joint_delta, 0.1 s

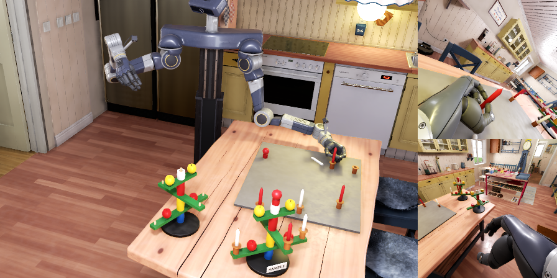R joints 74 78 -44 96 98 -90 32, 460 -301 363, 0 58 -82, 100 0 0, 46, tips 15 16 125, 23 77 126, 6 78 126, -10 40 66, -21 39 59. L joints 53 28 20 57 76 -54 -10, 492 619 72, 92 -36 -18, -37 -93 -2, 1, tips 18 -35 107, 18 -58 108, 6 -44 68, -10 -41 61, -22 -40 55. Torso joints 692. Base. Camera 2279 104 1063, -89 -4 -46, -6 100 4

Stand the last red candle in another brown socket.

R500500500500500500500501t500500500m500500500r500501500l500501499 L500499502492505501491499t500497499i501502499m500500500l500500500 B500500500
